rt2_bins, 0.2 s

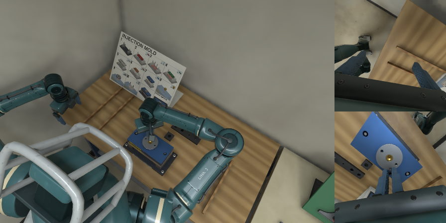R 388 -99 173, 1 0 -100, -56 83 0, 9. L 406 280 164, 0 0 -100, 99 -16 0, 110. Base. Camera -19 -206 1042, 53 5 -85, 21 -97 7

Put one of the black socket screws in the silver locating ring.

0 123 136 120 129 128 136 255 128 128 128 128 128 128 0 128 128 128
